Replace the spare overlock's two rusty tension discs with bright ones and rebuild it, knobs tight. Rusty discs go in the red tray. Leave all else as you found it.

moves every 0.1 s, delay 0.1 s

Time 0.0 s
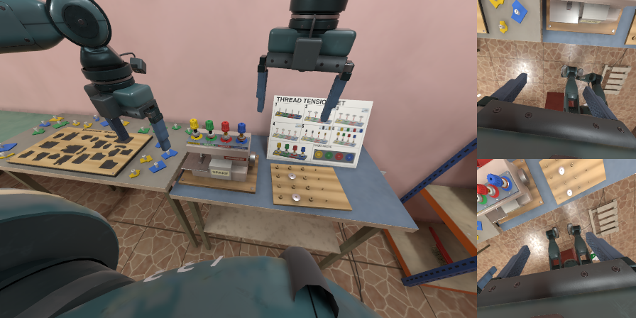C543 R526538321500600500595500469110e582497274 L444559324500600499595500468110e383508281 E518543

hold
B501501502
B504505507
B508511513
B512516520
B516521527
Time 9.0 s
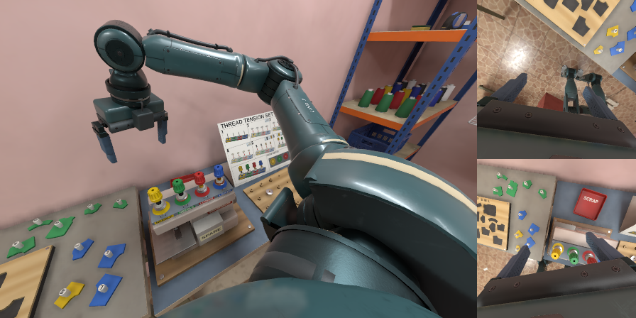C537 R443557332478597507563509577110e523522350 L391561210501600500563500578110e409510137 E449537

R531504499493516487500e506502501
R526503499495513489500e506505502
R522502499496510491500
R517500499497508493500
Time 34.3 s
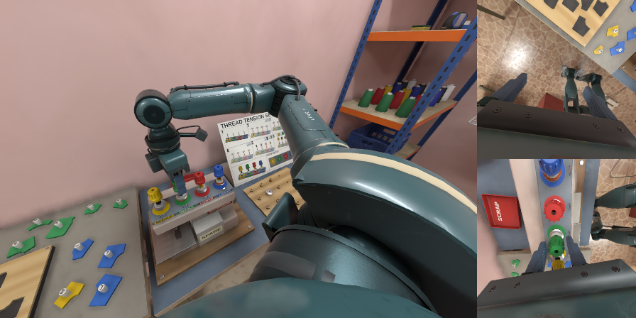C537 R459583325499600499565500424038e529531352 L391561210501600500563500578110e409510137 E449537

hold
hold
hold
hold
R500500500500487500500e501498500
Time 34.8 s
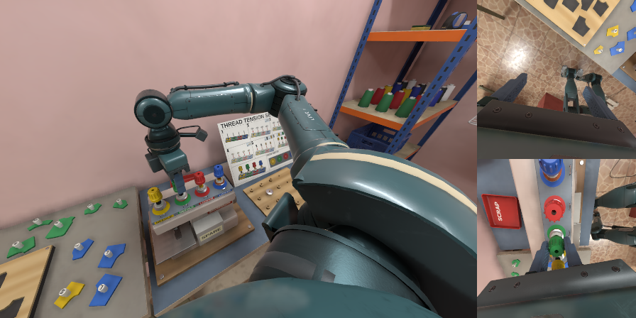C537 R459583325499600499565500424029e529531352 L391561210501600500563500578110e409510137 E449537

R500500500500466500500
R500500500500450500500
R500500500500444500500e499501500
R500500500500443500500
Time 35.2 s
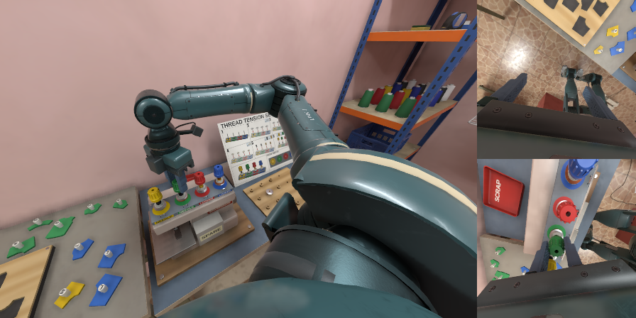C537 R459583325500600499594500467029e528531352 L391561210501600500563500578110e409510137 E449537

R500500500499444501500
R500500500499444501500
R500500500500443501500
R500500500500443501500e500501500
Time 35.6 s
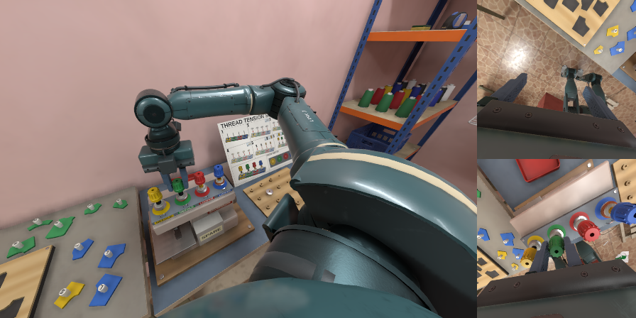C537 R459582325500600499589501546029e528533352 L391561210501600500563500578110e409510137 E449537

R500500500500444501500
R500500500499444501500
R500500500499443501500
R500500500499443500500e499501500
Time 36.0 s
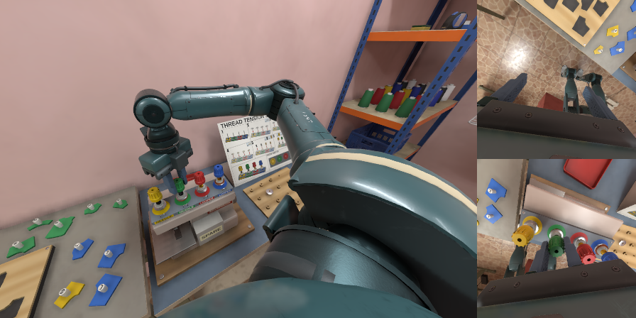C537 R459582325500600499527501596029e528534353 L391561210501600500563500578110e409510137 E449537

R500500500499443500500
R500500500499444501500
R500500500499443501500
R500500500499443500500e499501500
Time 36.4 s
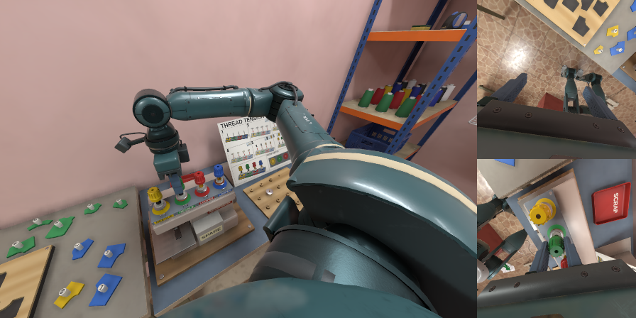C537 R459582325500600499447500585029e528535353 L391561210501600500563500578110e409510137 E449537

R500500500500443500500
R500500500499444500500
R500500500499444500500
R500500500500443500500e499501500
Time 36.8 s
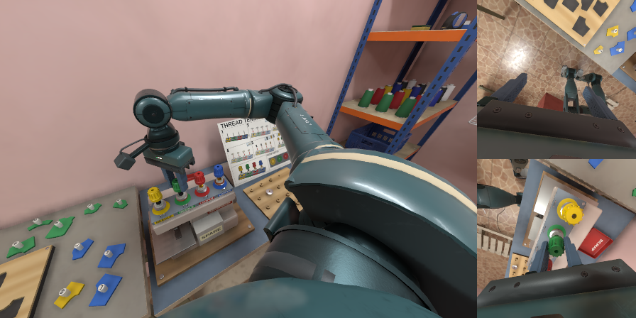C537 R459582325500600499402500519029e527537353 L391561210500600500563500578110e409510137 E449537

R500500500500443500500
R500500500500443501500
R500500500500444501500
R500500500499443500500e500501500
